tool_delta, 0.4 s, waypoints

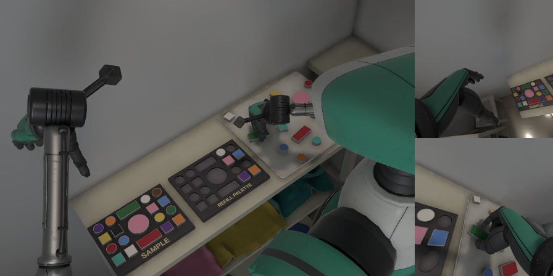R 74 1069 911, 0 100 1, -30 -1 95, 21, tips 15 22 125, 16 72 126, 7 44 74, -10 41 66, -22 39 60. L -294 627 506, 0 100 0, 74 0 -67, 96, tips 15 12 123, 21 -106 124, 4 -106 125, -13 -107 122, -28 -104 102. Base. Camera 1096, -5 77 64, 100 7 0

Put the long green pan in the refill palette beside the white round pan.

R500500506500500500495t500504500i500496500m499500500r500500500l500500500 L500500500 B500500500
